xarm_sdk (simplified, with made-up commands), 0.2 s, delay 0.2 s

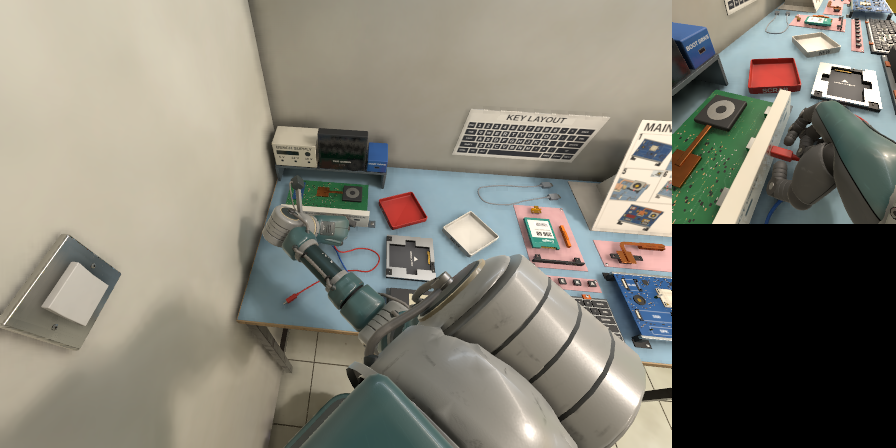R 463 -377 26, 38 -43 -82, -74 -67 0, 12, tips 18 28 106, 17 65 108, 6 44 67, -10 42 59, -22 41 54. Base. Head -42 55. Camera 106 -52 719, 42 -38 -82, -67 -74 0
arm.set_servo_cartesian([463.1, -377.4, 26.3, 179.9, -35.0, -48.1])
arm.set_gripper_position(106)
arm.move_thumb(18.2, 27.8, 106.3)
arm.move_index(17.5, 65.0, 108.0)
arm.move_middle(6.4, 44.5, 67.0)
arm.move_ring(-10.1, 42.2, 59.3)
arm.move_little(-21.9, 41.0, 53.9)
base.move(0.0, 0.0, 0.0)
head.move(-42.3, 55.0)

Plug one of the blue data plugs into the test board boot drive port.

arm.set_servo_cartesian([454.6, -368.3, 55.0, 179.9, -34.9, -45.5])
arm.set_gripper_position(135)
arm.move_thumb(17.2, 25.8, 106.3)
arm.move_index(17.5, 68.0, 108.0)
arm.move_middle(6.4, 44.5, 73.0)
arm.move_ring(-10.1, 39.2, 63.3)
arm.move_little(-20.7, 39.0, 59.4)
